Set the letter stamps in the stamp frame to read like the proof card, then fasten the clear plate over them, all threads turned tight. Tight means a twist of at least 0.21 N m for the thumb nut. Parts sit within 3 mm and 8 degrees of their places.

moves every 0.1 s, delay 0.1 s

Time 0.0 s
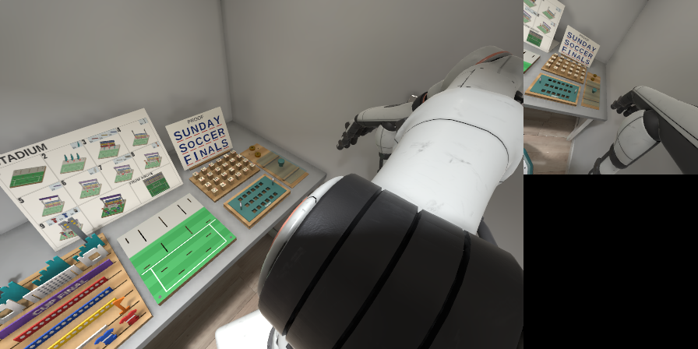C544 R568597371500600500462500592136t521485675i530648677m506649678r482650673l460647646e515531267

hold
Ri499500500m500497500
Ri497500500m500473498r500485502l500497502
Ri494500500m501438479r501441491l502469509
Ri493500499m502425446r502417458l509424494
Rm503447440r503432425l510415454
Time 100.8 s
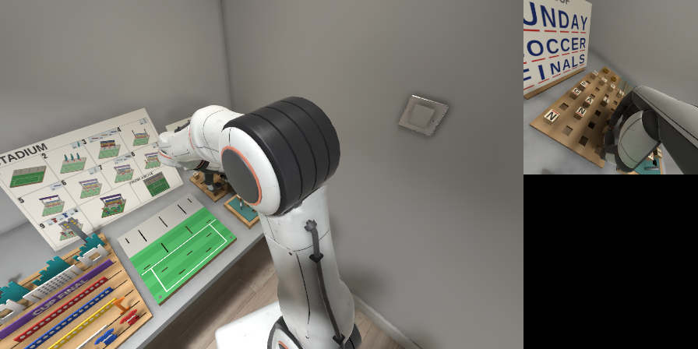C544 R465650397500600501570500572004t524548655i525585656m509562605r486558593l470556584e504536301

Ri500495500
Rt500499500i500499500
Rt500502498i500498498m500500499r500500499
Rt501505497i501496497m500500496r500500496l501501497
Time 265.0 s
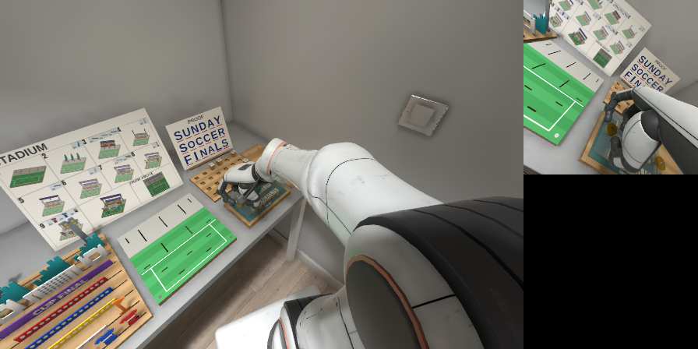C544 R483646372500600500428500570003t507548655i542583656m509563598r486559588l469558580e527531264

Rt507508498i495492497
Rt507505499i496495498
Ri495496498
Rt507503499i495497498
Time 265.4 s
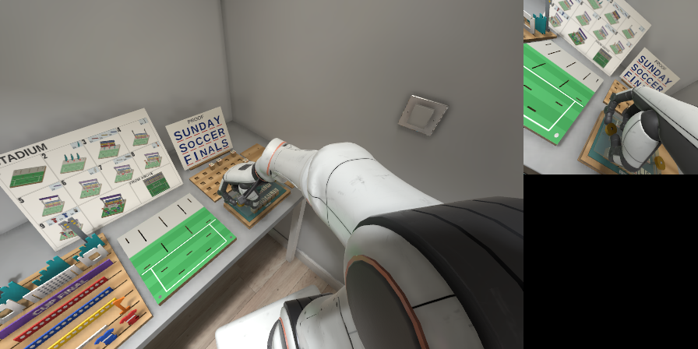C544 R483646372500600500428500570000t510551655i539581656m509563598r486559588l469558580e527531264

Rt508503498i494497498
Rt510503497i494497497
Rt511504497i494497497
Rt511505497i494496497
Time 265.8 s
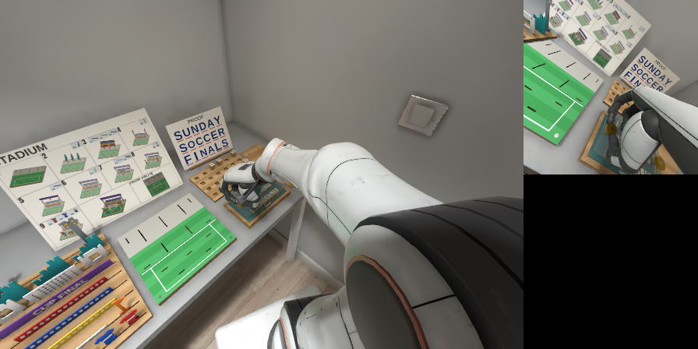C544 R483646372500600500428500570007t516546655i532585657m509563598r486559588l469558580e527531264

Rt510506497i494495497
Rt508507497
Rt504499500i498501500
Rt502497500i499504500
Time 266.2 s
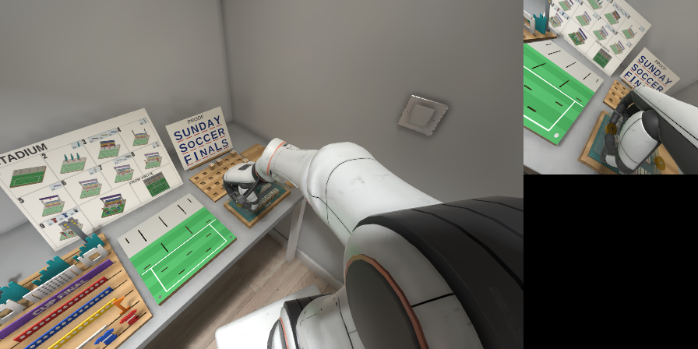C544 R483646372500600500428500570010t524544655i525587657m509563598r486559588l469558580e527531264

Rt500496500i500504500
Rt495498500i504502500
Rt489501500i511499500
Rt485505500i514495500
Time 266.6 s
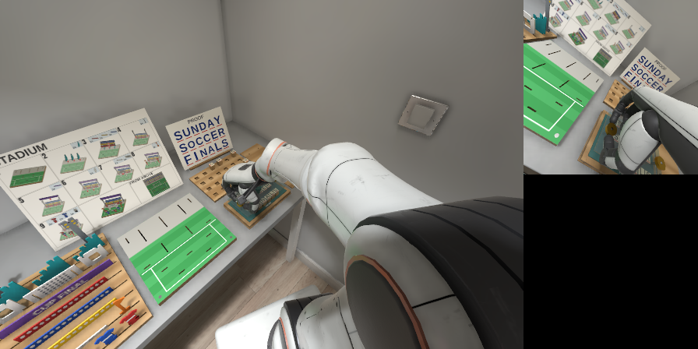C544 R483646372500600500428500570015t519541655i531591657m509563598r486559588l469558580e527531264

Rt487507500i512494500
Rt494507499i505493499
Rt502508499i499493498
Rt506509498i495492497
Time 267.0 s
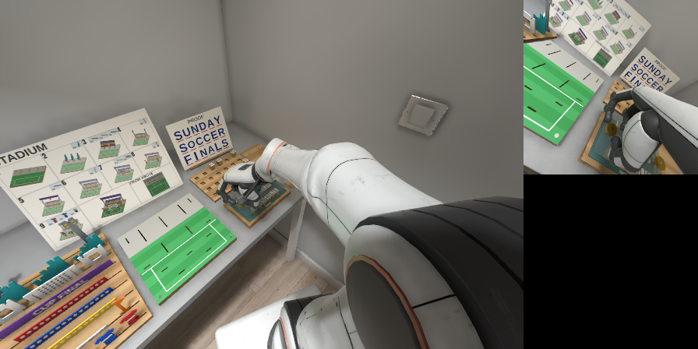C544 R483646372500600500428500570002t508550655i541582656m509563598r486559588l469558580e527531264

Rt507506499
R500500500i496495499
Rt507504498i496496498
Rt508503498i495497498
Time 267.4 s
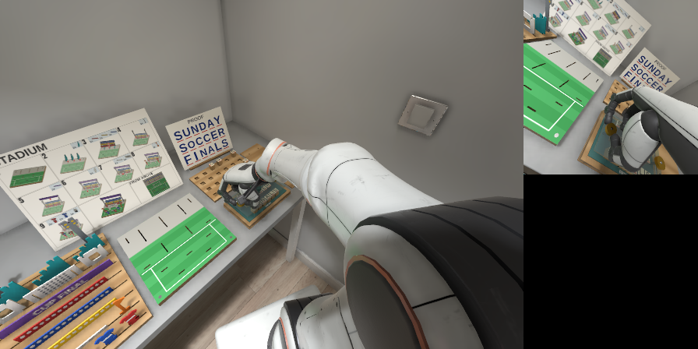C544 R483646372500600500428500570001t510550655i538581656m509563598r486559588l469558580e527531264

Rt510503498i494497498
Rt511503498i493497498
Rt511504497i493497497
Rt511506497i494496497
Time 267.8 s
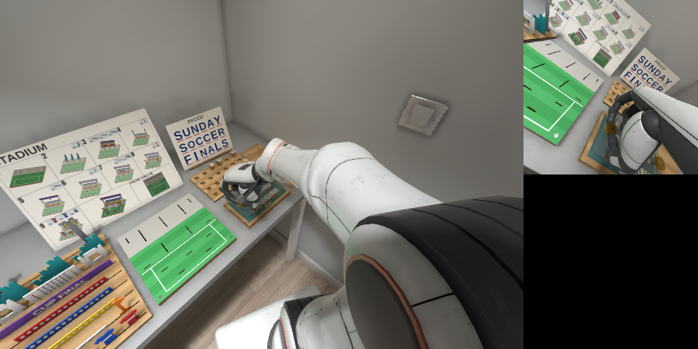C544 R483646372500600500428500570007t516546656i532585657m509563598r486559588l469558580e527531264

Rt509507497i495495497
Rt505500500i497500500
Rt502498499i498503500
Rt501496499i500505500
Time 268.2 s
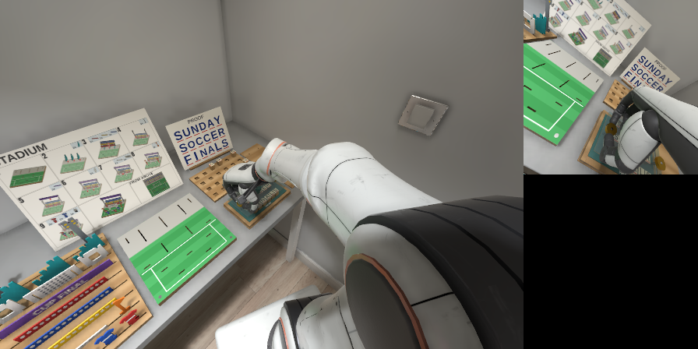C544 R483646372500600500428500570011t524543656i525588657m509563598r486559588l469558580e527531264

Rt498497500i503503500
Rt491500500i508500500
Rt486504500i513496500
Rt485507500i513493500
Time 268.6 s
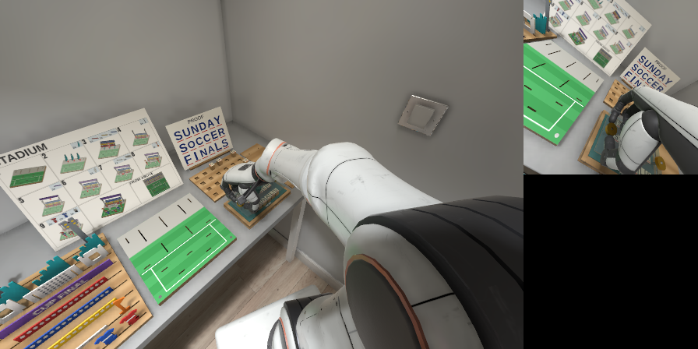C544 R483646372500600500428500570014t518541655i531591657m509563598r486559588l469558580e527531264

Rt491507500i508494500
Rt499507500i501493499
Rt504508499i496492498
Rt506508498i495492497
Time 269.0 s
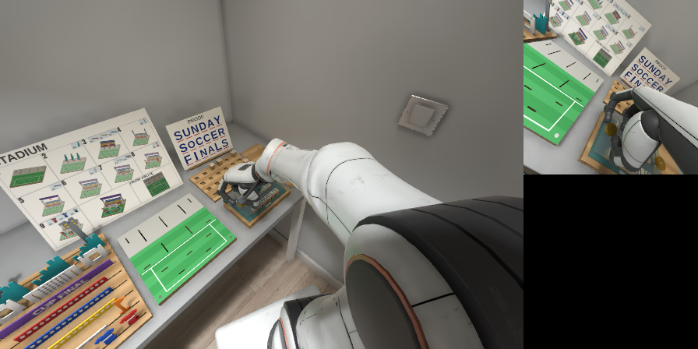C544 R483646372500600500428500570001t508550655i541582656m509563598r486559588l469558580e527531264

Rt506505498i496495498
Rt507504498i496496498
Rt508503498i495497498
Rt509503498i494498497
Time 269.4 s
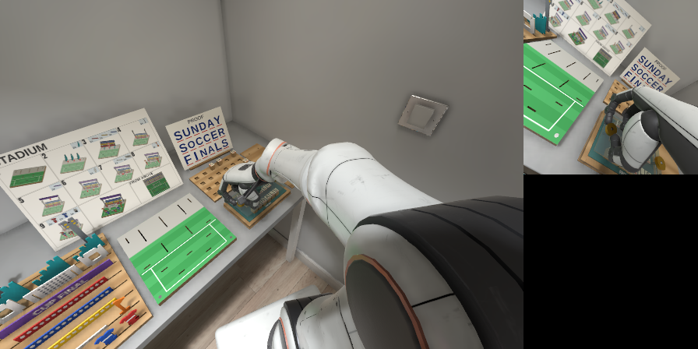C544 R483646372500600500428500570002t511549655i538582657m509563598r486559588l469558580e527531264

Rt510503498i493498497
Rt510504497i493497497
Rt511505497i494496497
Rt510506497i496495497
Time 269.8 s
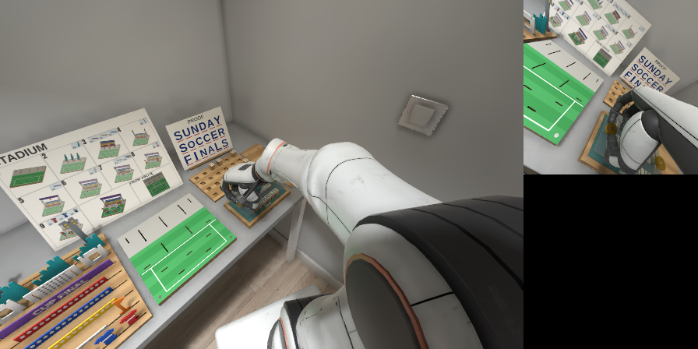C544 R483646372500600500428500570008t517545655i530586657m509563598r486559588l469558580e527531264

Ri497494498
Rt503499500i498501500
Rt501496500i499504500
Rt500496500i501504500
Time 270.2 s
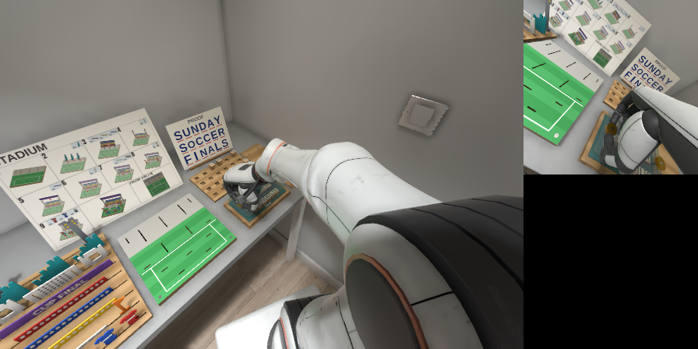C544 R483646372500600500428500570012t524542655i525589657m509563598r486559588l469558580e527531264

Rt494498500i506502500
Rt488502500i512498500
Rt484506500i514494500
Rt489508499i510493499
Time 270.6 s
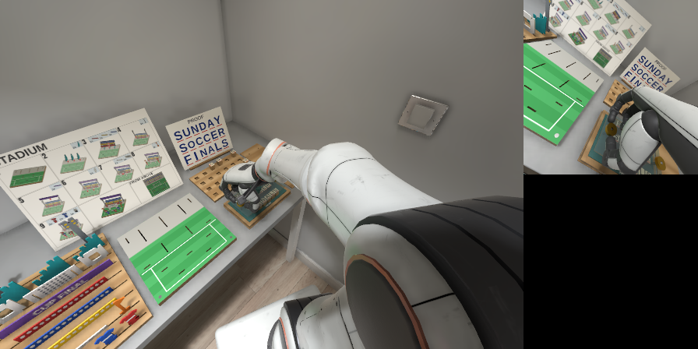C544 R483646372500600500428500570011t512543655i538588657m509563598r486559588l469558580e527531264

Rt496508499i503494499
Rt503508499i498493499
Rt506508499i495492498
Rt506506499
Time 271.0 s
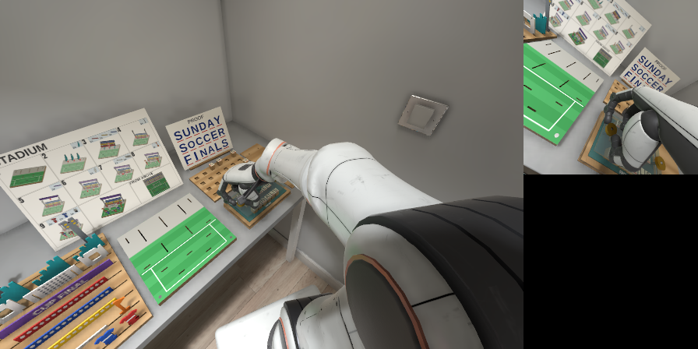C544 R483646372500600500428500570000t509551655i540581656m509563598r486559588l469558580e527531264

Rt506505499i496496498
Rt507504498i495497497
Rt508503498i494497498
Rt510503497i494497497
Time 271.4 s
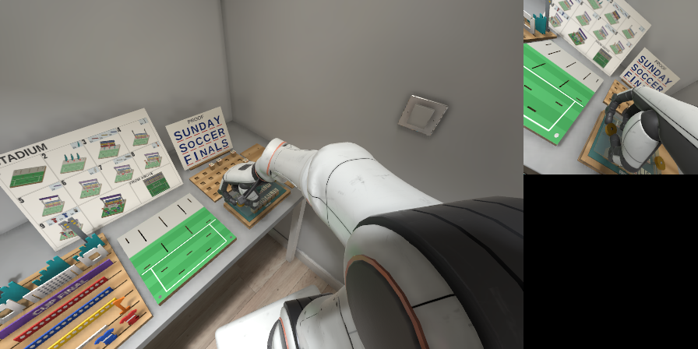C544 R483646372500600500428500570003t511549655i536583657m509563598r486559588l469558580e527531264

Rt511503497i494497497
Rt511504497i494496497
Rt510506497i494495497
Rt509507498i496495498
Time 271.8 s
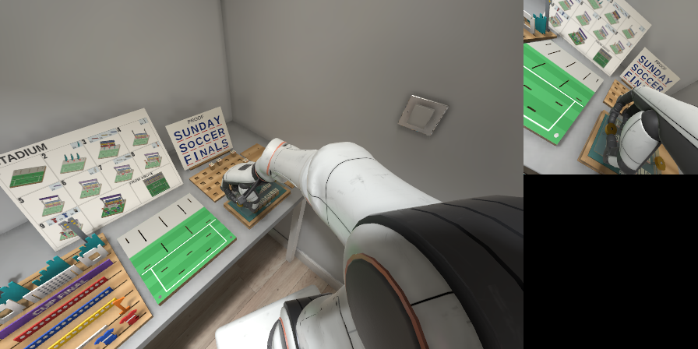C544 R483646372500600500428500570009t520544655i528586657m509563598r486559588l469558580e527531264

Rt504500500i497501500
Rt502497500i499504500
Rt501496499i500505499
Rt497497499i503503499
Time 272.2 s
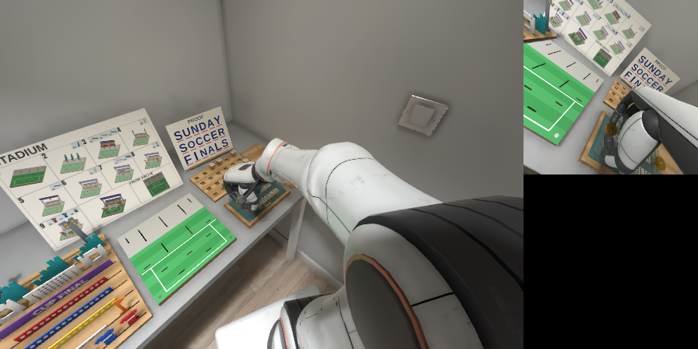C544 R483646372500600500428500570014t524541655i525590656m509563598r486559588l469558580e527531264

R501500500t490501500i509499500
Rt485505500i514495500
Rt486507500i513493500
Rt493507500i506494500
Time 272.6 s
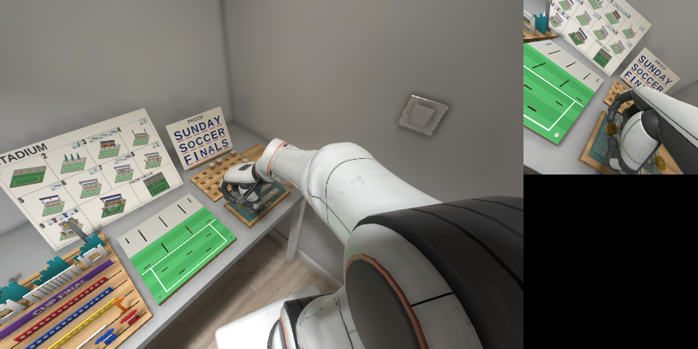C544 R483646372500600500428500570009t509545655i540587656m509563598r486559588l469558580e527531264

Rt500508499i499493499
Rt505508499i495492498
Rt506508498i495493498
Rt506504499i496495498
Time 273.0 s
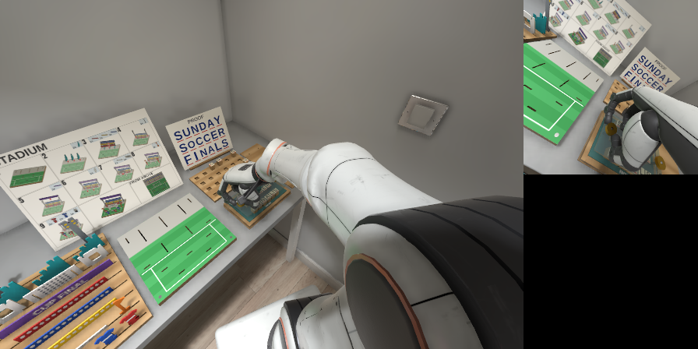C544 R483646372500600500428500570000t509551655i539581656m509563598r486559588l469558580e527531264

Rt507504499i496496498
Rt508503498i495496497
Rt509503498i494497497
Rt510503497i493497497
